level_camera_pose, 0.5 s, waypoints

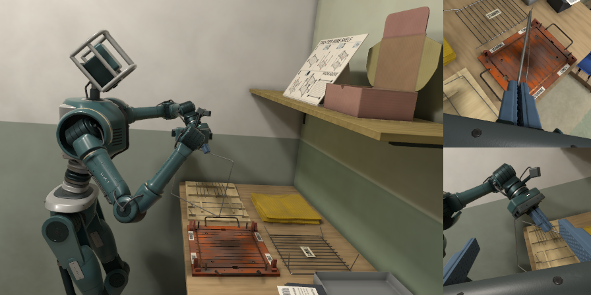R -89 249 1353, -9 9 99, 100 0 9, 110. L -35 351 1533, 49 75 -44, -68 2 -73, 3. Base. Camera 691, 2 21 98, 100 -9 0
R478562588491509599600500509110 L491588633549575456432502427003 B500500500

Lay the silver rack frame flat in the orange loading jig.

L488587624538575446418501443000
